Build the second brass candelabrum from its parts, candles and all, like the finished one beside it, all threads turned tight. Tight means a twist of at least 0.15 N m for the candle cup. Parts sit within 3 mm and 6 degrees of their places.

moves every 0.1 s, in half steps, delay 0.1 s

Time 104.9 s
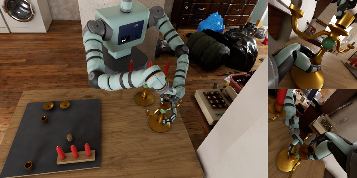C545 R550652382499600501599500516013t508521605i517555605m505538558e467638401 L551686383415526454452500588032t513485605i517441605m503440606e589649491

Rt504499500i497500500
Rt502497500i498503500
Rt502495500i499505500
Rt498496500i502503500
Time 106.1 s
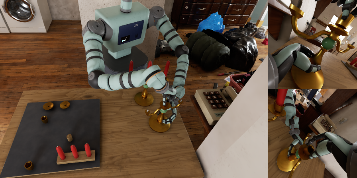C545 R550652382499600501599500516006t498526605i527551605m505538558e467638401 L551686383415526454452500588032t513485605i517441605m503440606e589649491

Rt508504500i494494498
Rt509504499i494494497
Rt510504499i493494497
Rt510505498i493494497
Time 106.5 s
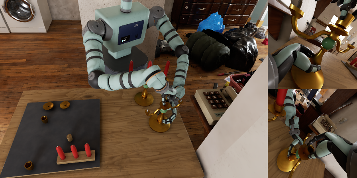C545 R550652382500600501599500516008t501524605i524552605m505538558e467638401 L551686383415526454452500588032t513485605i517441605m503440606e589649491

Rt511505498i493494497
Rt510507498i493493497
Rt510508498i495492498 Lt500479495i500512497
R499496504
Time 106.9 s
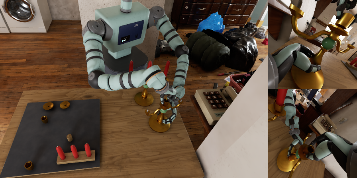C545 R550652382500600501599500516014t509520605i515556605m505538558e467638401 L551686383415526454452500588032t513485605i517441605m503440606e589649491

Rt504498500i499502500
Rt502495500i499504500
Rt500495500i500504500
Rt494497500i505502500
